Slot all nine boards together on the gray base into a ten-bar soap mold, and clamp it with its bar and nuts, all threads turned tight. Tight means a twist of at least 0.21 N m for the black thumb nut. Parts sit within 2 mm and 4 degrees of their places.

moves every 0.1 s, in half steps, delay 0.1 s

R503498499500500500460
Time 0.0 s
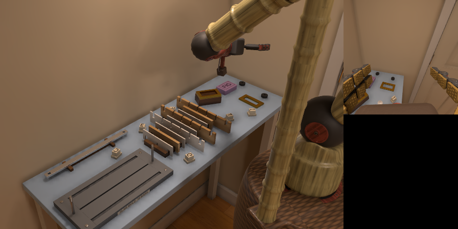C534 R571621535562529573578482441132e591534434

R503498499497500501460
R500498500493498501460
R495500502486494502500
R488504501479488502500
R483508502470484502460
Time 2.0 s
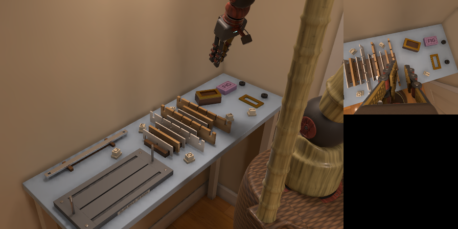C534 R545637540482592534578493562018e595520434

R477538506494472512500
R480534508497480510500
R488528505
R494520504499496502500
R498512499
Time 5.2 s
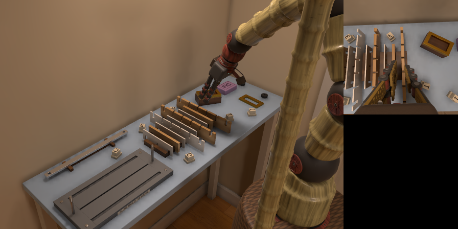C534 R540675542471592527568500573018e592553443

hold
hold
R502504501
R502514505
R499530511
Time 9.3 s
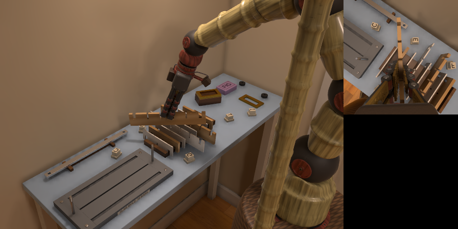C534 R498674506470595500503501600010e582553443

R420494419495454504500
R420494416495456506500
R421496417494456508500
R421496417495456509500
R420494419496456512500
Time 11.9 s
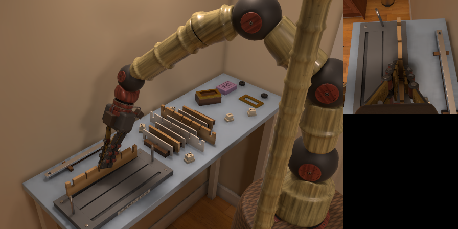C534 R453689461469590468428500569010e553565448

hold
R505500498
hold
R507500499501500498500
R506500501
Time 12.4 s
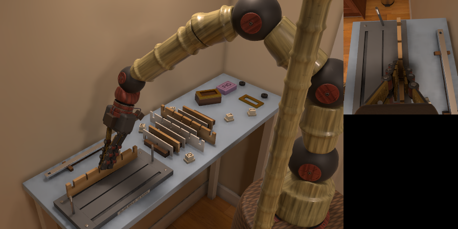C534 R454690461469590468428500569010e553565448

R504502500
R503502499501502498500
R503504499504500497500
R501504498504500497500
R501502498502500496500
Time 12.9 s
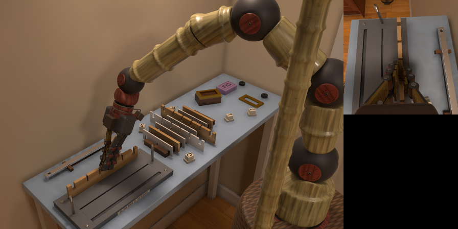C534 R454691461471591470428500569010e552566448

hold
hold
hold
R503498499502500501510
R503498499500500500509
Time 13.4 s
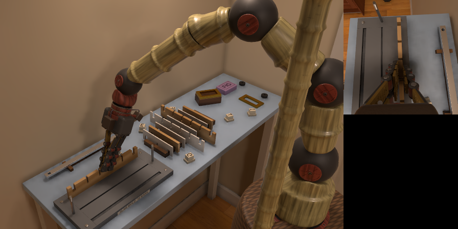C534 R453692461472591471428500569010e551566448

R503498499500500500500
hold
hold
hold
hold
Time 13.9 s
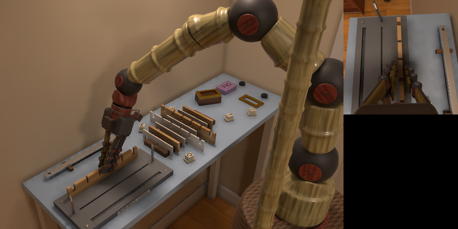C534 R454692461472591471428500569019e551566448

hold
R503482499500500500495
R505464503500504500500
R518444514501512498500
R534434526503522495500
R550442543503534490500
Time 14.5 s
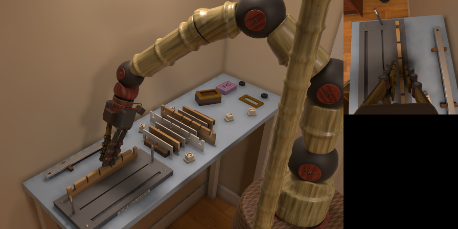C534 R457683464471592474434501575017e558561446

R559460555504544488500
R565484562504548488500
R565494565505552491500
R568498564504552493500
R568496564505554494500
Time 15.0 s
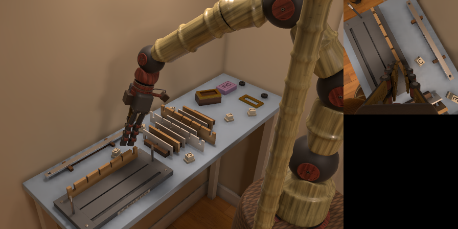C534 R473678480470595489472502596014e571555443

R569498567505554496500
R570498565504554497500
R570498565505554498500
R569498567504554500500
R567498566505554503500
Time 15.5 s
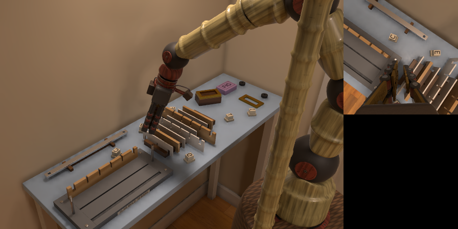C534 R490678497471595506520500598014e581553441

R567500566504552505500
R568506564505552507500
R567514562505550507500
R558532553505544507500
R545548543504536506500
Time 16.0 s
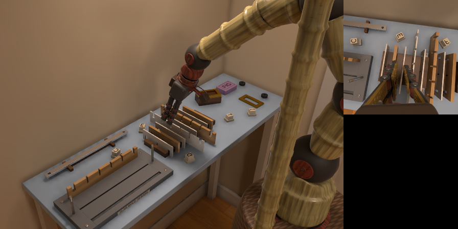C534 R507681514471593523561500580014e586552440

R530554529502524505500
R518550514
R510538503502504501500
R504522500
R503508499
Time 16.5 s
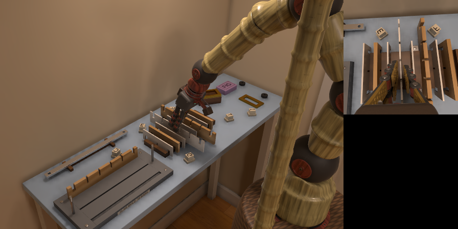C534 R511693518471592527569501572014e582555445

hold
hold
R503496499500500500486
hold
hold
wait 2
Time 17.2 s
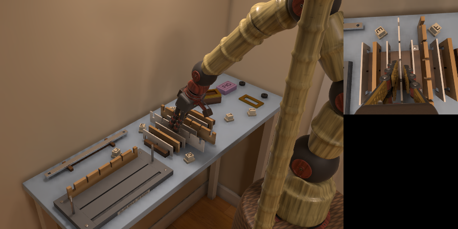C534 R511693518471592527569501572011e582555445

hold
hold
hold
hold
R503486499
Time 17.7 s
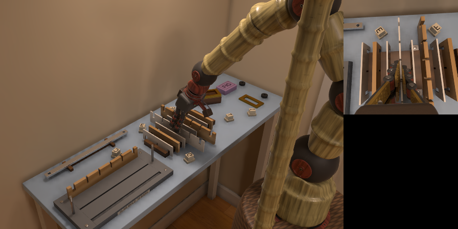C534 R511693518471592527569501572003e582555445

R503472499
R501444498
R501422494501498498500
R495404488501492498500
R489400478499486497500
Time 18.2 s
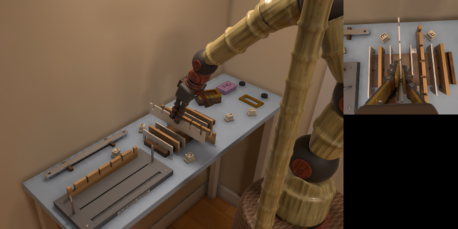C534 R510678517471592527568500574003e589551438

R480408469498478495500
R472422459496472494500
R461448444495464493500
R455470434495456493500
R453488426495450493500
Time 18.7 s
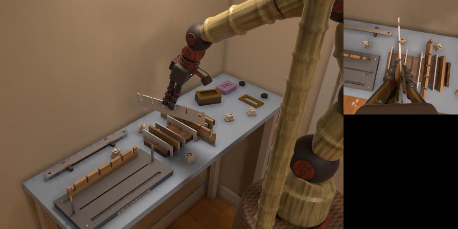C534 R502662505471594516545498589003e593549432

R449494424494448495500
R448498422495448497500
R448498422496448500500
R450498423495446502500
R450498423494446504500
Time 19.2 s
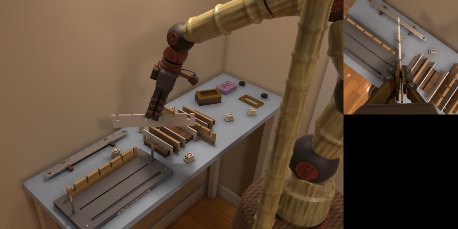C534 R488661485471596500499500600003e588549434

R449498424494448504500
R449498424495448506500
R448498422495448509500
R450500423495448511500
R452508428495452511500
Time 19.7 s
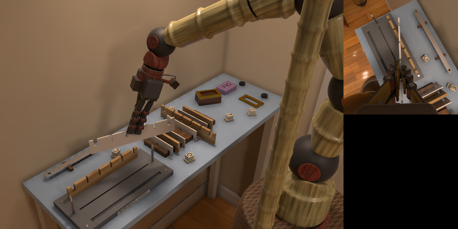C534 R474661465470594482454503589003e580550436

R455526434495456511500
R464550443495462511500
R472568454496470512500
R482572470497480510500
R491568482499488506500
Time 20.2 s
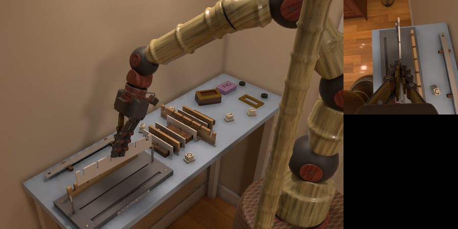C534 R464675452470591470429501571003e568556440

R498558490
R502548496
R503532499500500500500
R503520499
hold
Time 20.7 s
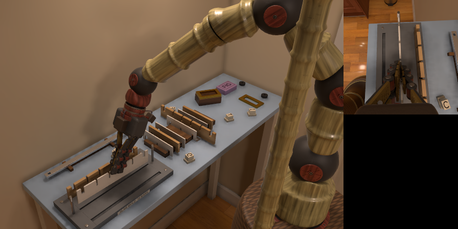C534 R463686451470590469428500569003e562560442

hold
R503496499
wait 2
R502502501
R501506503
R502506501
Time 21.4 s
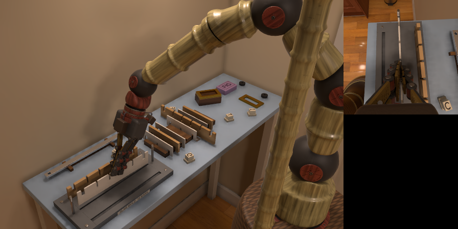C534 R463688451470590469428500569003e561560442

R502504501
R503502499
R504500497
R504500497
R505500498
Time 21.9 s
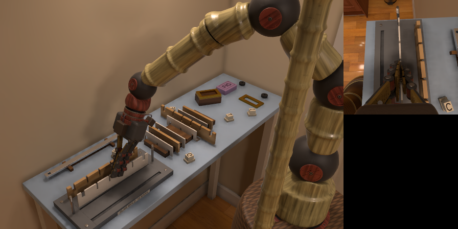C534 R463689451470590469428500569003e560561442

R507500499
hold
R504500500
R504502502501500498500
R502504501502500496500
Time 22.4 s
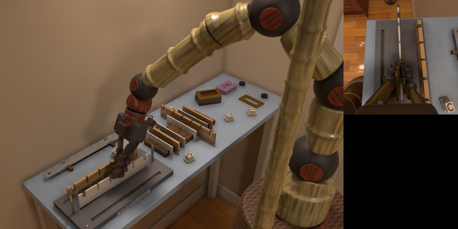C534 R464690451470590469428500569003e560561442

R501504498504500497500
R501504498504500497500
R501502498
hold
hold
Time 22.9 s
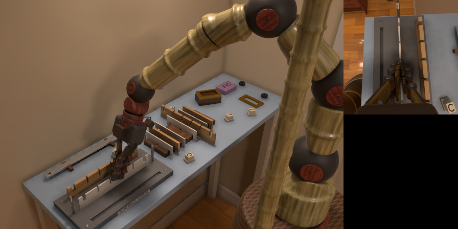C534 R463692451473592471428500569003e559561442

R503498499500500500510
R503498499500500500507
hold
hold
hold
hold
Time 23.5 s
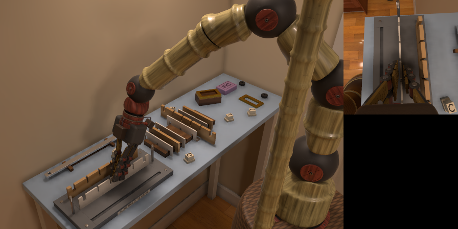C534 R463692451473592471428500569013e558561442

hold
hold
R503484499500500500505
R505468503500502500500
R513444514501508498500
R523430525502514496500
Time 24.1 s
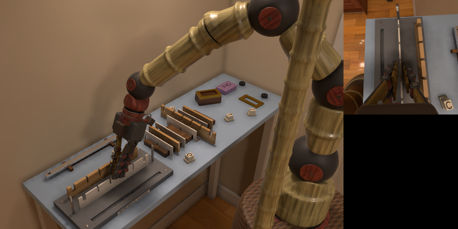C534 R464686452473592472429501571017e562559441

R538434544504526493500
R549452561505536491500
R558474575503542490500
R563490582503546490500
R566498586505550491500
